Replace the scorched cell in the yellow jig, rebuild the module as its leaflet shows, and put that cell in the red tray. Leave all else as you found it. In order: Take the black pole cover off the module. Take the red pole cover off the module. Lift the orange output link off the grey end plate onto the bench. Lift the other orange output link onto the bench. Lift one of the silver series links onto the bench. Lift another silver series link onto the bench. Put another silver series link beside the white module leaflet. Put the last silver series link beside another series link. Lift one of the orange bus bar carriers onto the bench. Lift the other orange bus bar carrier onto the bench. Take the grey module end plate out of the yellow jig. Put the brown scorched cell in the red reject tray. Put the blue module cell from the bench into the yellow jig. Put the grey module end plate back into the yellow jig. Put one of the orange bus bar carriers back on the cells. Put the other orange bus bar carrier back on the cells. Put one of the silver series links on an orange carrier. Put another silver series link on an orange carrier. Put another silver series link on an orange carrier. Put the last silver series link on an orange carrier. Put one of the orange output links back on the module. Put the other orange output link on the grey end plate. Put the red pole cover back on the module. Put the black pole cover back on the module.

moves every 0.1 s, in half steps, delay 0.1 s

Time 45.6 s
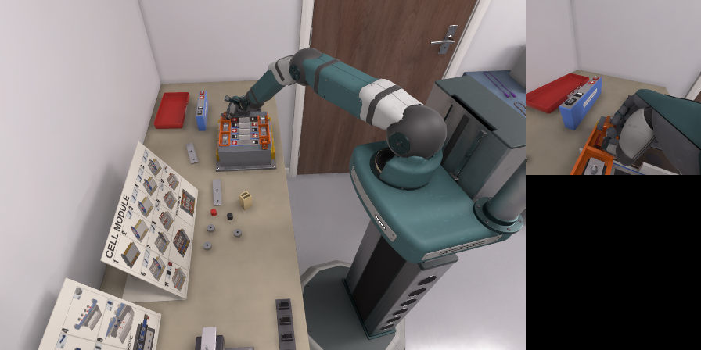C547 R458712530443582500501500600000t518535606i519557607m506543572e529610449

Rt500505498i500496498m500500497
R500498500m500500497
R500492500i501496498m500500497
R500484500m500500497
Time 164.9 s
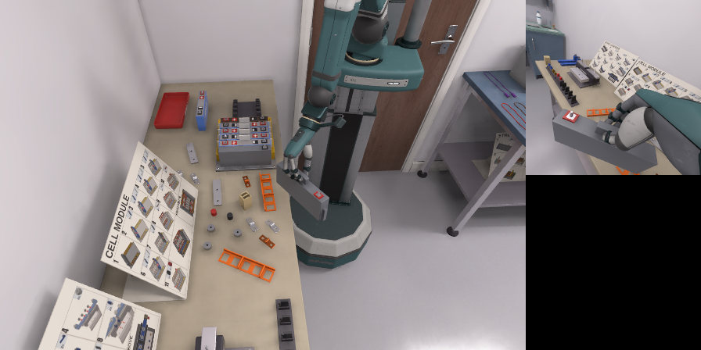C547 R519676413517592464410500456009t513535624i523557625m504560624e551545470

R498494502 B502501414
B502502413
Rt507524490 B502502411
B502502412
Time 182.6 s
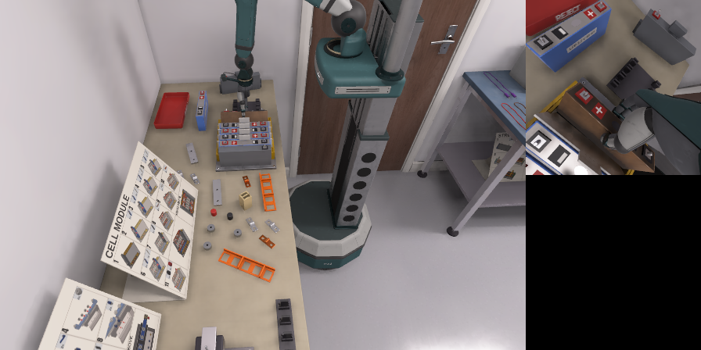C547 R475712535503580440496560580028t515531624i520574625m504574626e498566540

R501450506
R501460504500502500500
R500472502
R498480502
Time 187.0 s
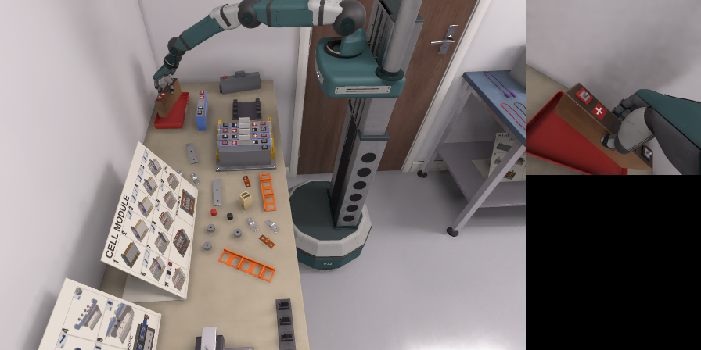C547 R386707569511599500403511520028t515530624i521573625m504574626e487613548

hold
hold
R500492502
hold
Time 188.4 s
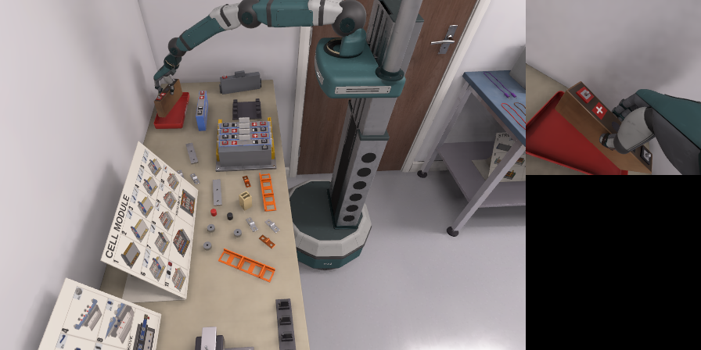C547 R386707569511599500403511520028t516530624i521573625m504573625e487613548

R503526504
R500522500
R502518500
R502512500
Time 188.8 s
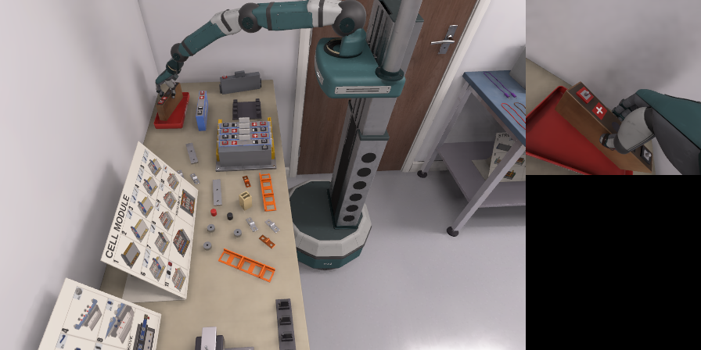C547 R387714570509600502402508519028t516530624i521573625m504573625e487618549

R500506502
R500502500
R500498500
hold
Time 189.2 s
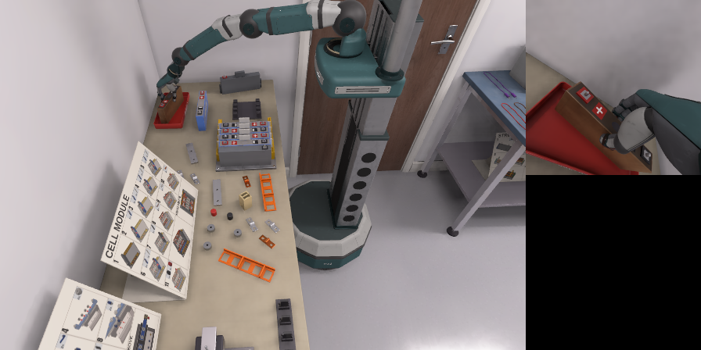C547 R387718570509600502402508519028t516530624i521573625m504573625e488622548

hold
hold
R502498500t500512496i500491498m500495498
Rt501500500i500499500m500499500
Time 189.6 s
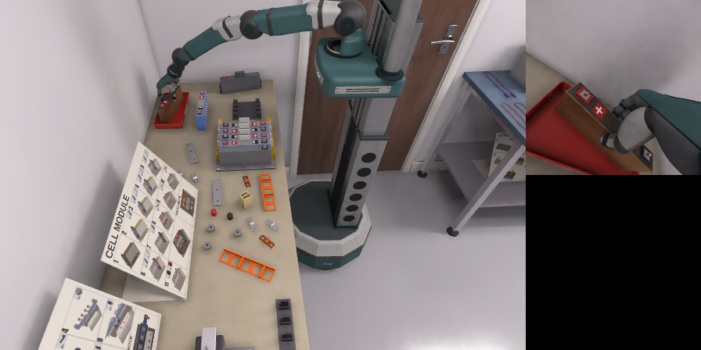C547 R387718570509600502402508519028t516530624i521573625m504573625e488623548

Rt500498500i500502500m500502500
Rt500497500i500504500m500504500
Rt500486500i500510500m500511500
Rt499484500i500511500
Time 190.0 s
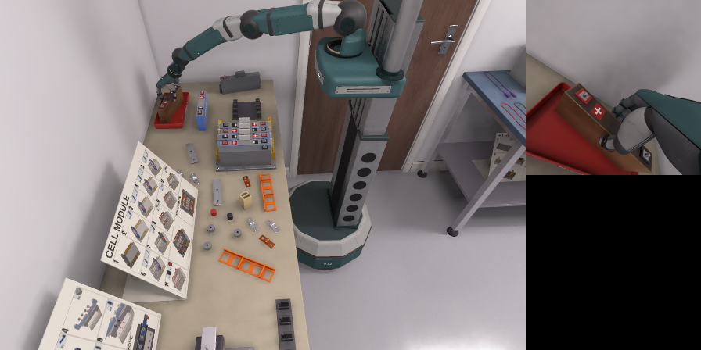C547 R387717570508600502402508519036t516526624i521576625m504576625e488623548

Rt499488500i500504500m500504500
hold
Rm500498500
hold
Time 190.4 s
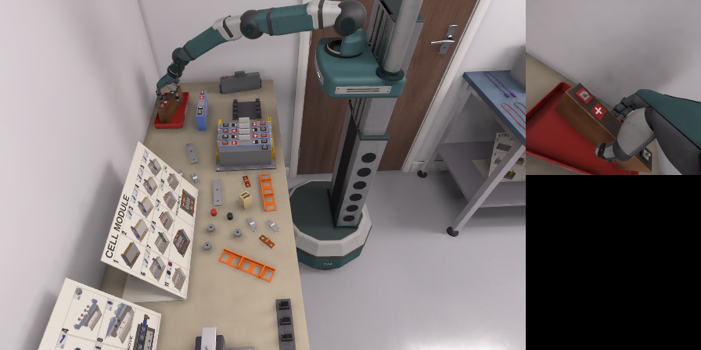C547 R387717570508600502402508519056t515512624i521583626m504583626e488623548

hold
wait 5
R500492500
R500478500
R500462500
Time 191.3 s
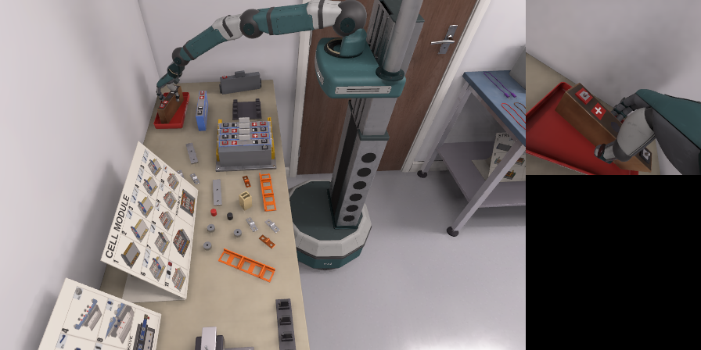C547 R387716570508600502402508519056t515511624i521582626m504582626e488622548

R500454500
R500454500
R500456500
R500460500
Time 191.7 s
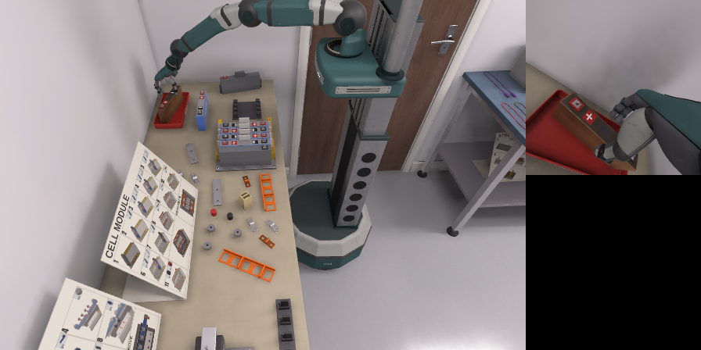C547 R387707570508600502402508519056t515511624i521582626m504582626e487612549

R500466500
R502476500
R500484500
R500490500
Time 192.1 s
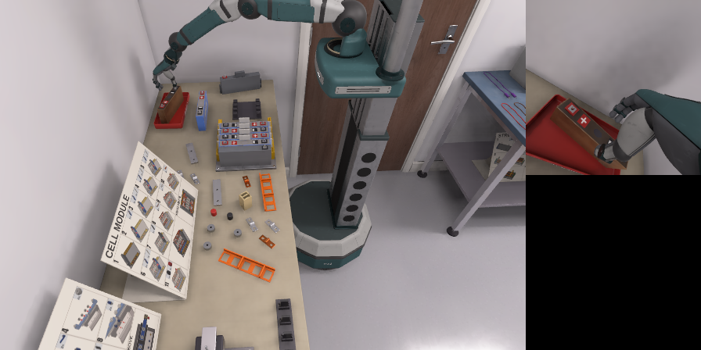C547 R387701570508600502402508519056t515511624i521582626m504582626e487605549

hold
hold
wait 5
R498502500
hold
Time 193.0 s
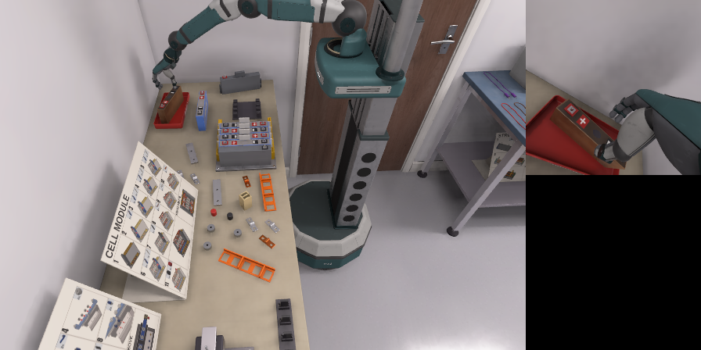C547 R387700570508600502402508519056t515511624i521582626m504582626e487604549

hold
hold
R504478499498504498500t500498500i500501500m500502500
R506458499494510499500
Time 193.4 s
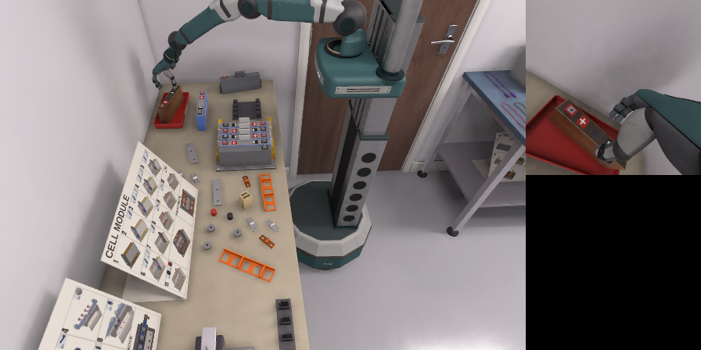C547 R387700570509600502402508519056t515511624i521582626m504582626e487605549

R508458501490518499500
R514474500484526498500i500501500
R516488500481530497500
R516496500481530497500
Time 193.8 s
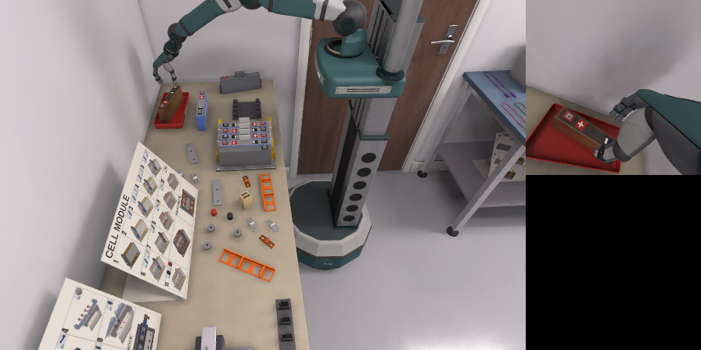C547 R389693569509599491406511533059t515510624i521583626m504584626e488597549

R516500500482532499500
R516500502484532498500
R516500502483532496500
R516500500483532496500
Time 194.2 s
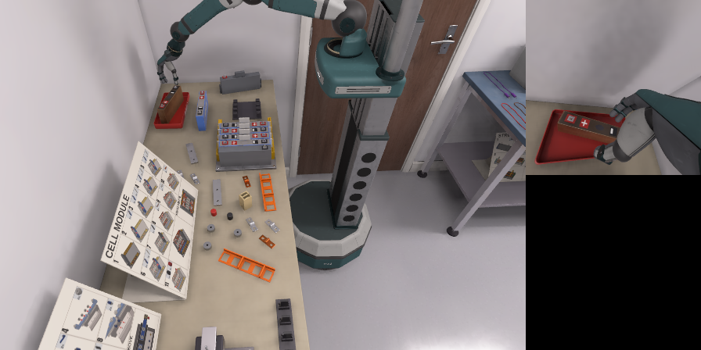C547 R392693569507597476416518552059t515510624i521584626m504584626e489593550

R518500499484532498500
R518500499484532498500
R518500499483532496500
R516500498485532496500
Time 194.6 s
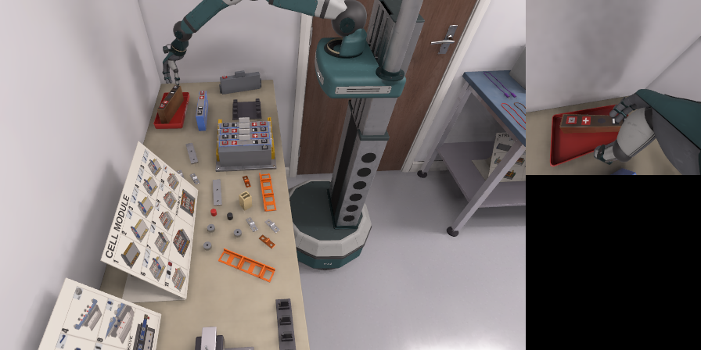C547 R396692568501593463431527568059t515510624i521584626m504584626e490590550

R516502498485532496500
R518502497485532496500
R518500499486532498500
R520500499486532498500
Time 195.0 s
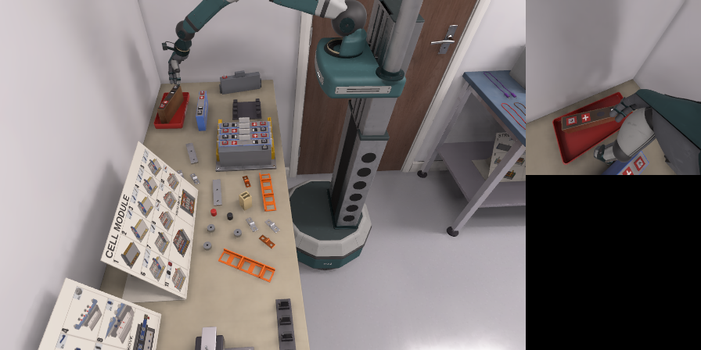C547 R399693567493588454450537578059t515510624i521584626m504584626e491588550

R520500497485532496500
R518500497487532496500
R518500497487532496500
R520502497487534496500
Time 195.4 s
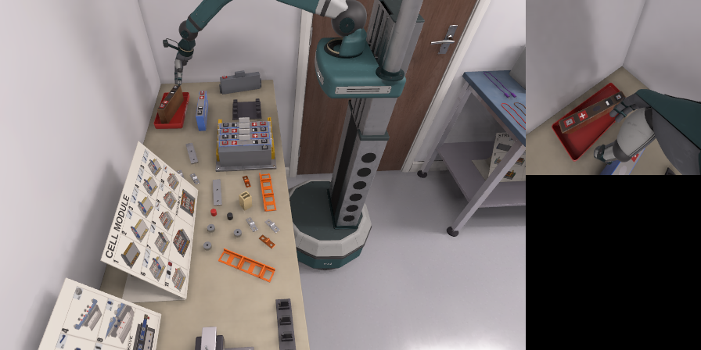C547 R403692567483584448470546584059t515510624i521584626m504584626e492584551

R520502497487534496500
R518500495487534496500
R518500495489534496500
R519502495489534496500
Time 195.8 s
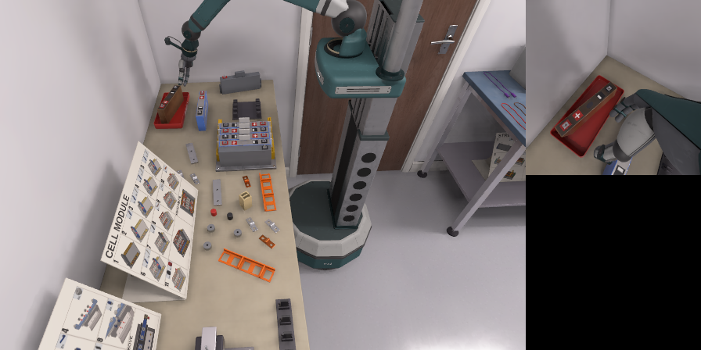C547 R406692566471579446494554584059t515510624i521584626m504584626e493581550

R520500497489534496500
R519500495489534496500
R519500495491534495500
R518500495491534495500
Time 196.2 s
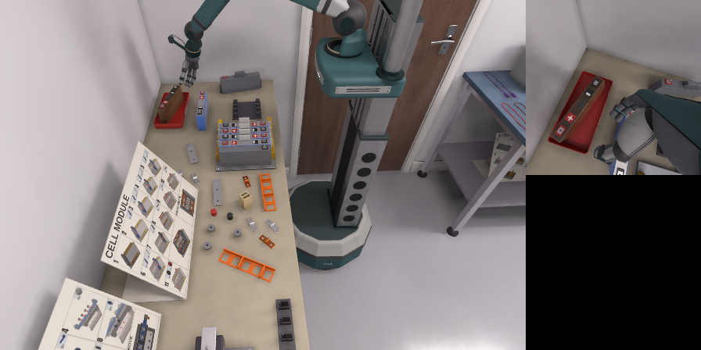C547 R410693565460576449516561578059t515510624i521584626m504584626e494578550

R518500495491534495500
R519500495491534495500
R519502493491534493500
R519500493493534493500
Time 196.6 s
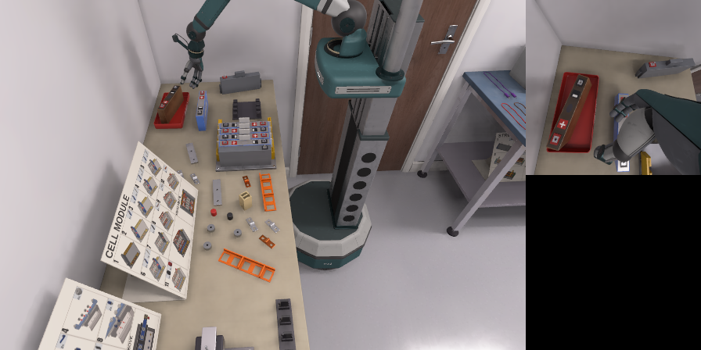C547 R414693564450575456537565567059t515510624i521584626m504584626e495576549

R517500493493534495500
R519500495493534495500
R519500495493534493500
R519500493493534493500
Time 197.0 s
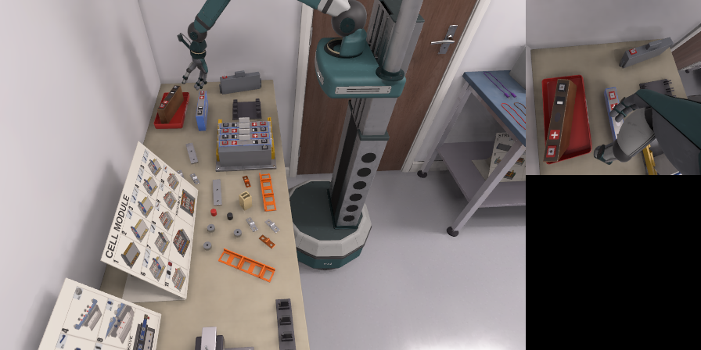C547 R418693563443575467557566549059t515510624i521584626m504584626e495574547

R517500491495534495500
R517498491495536495500
R517498493495536493500
R517500493495534493500
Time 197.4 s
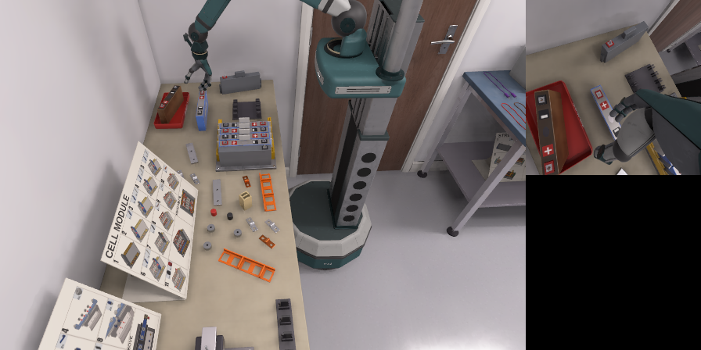C547 R421692562439576478569565532059t515510624i521584626m504584626e496572546

R517500493497534492500
R517502493497534492500
R513516494497530494500
R511530494499522494500
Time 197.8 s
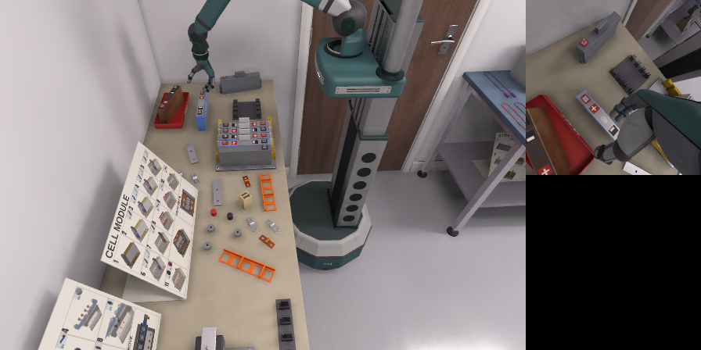C547 R425693561439579492578562512059t515510624i521584626m504584626e496571545

R506534497499512496500
R500530500
R500524500
R502516500
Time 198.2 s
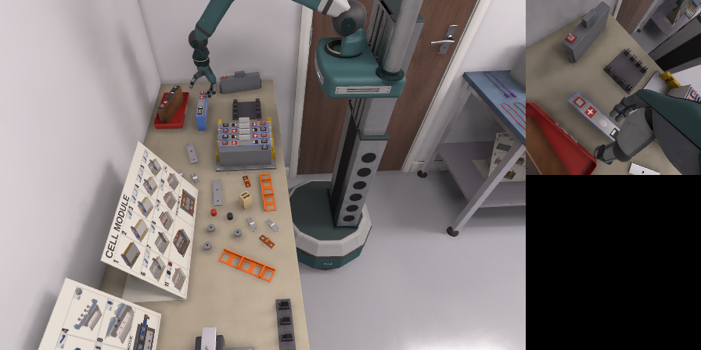C547 R425700561440580496580560505059t515510624i521584626m504584626e494576545

hold
R500502500
hold
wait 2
R500518500
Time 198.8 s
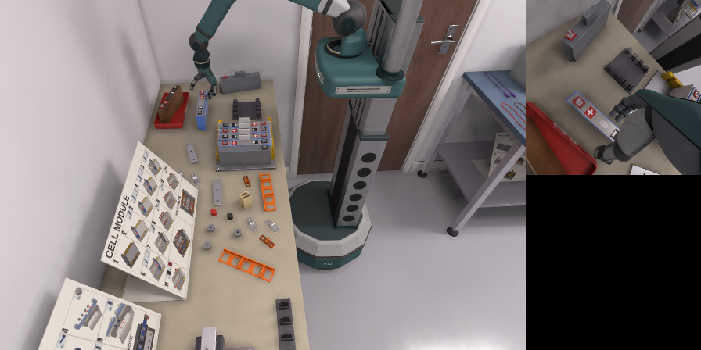C547 R426701561440580496580560505059t515510624i521584626m504584626e493577545

R500540500500502502500
R500554500
R500556500
R502554500
